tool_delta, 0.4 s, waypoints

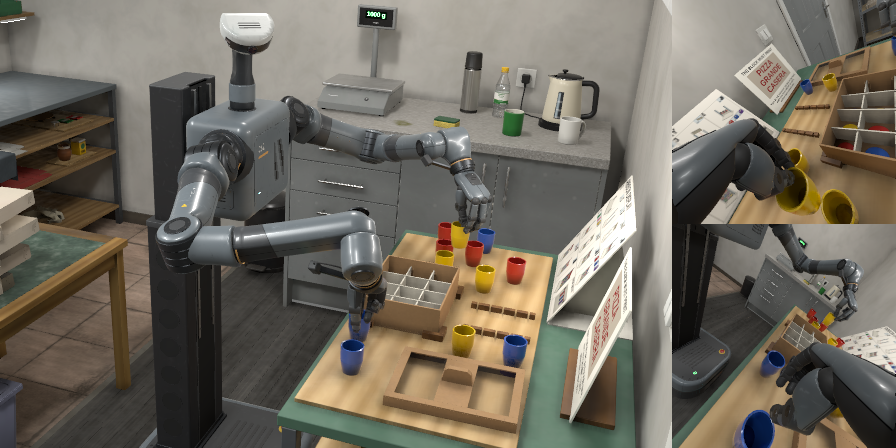R 84 767 1389, -3 100 6, 32 -4 95, 24, tips 16 27 123, 25 67 125, 6 67 124, -13 40 67. L 364 722 1811, -2 100 -7, -54 4 84, 0, tips 17 -40 123, 24 -52 124, 6 -50 124, -13 -42 56. Base. Camera 878, 2 37 93, 100 -5 0

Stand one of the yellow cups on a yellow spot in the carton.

R502484508501501500501t500499500i500500500m500499500r500500500 L658517513499501511500t503475488i499514494m500512493r500500500 B500500500
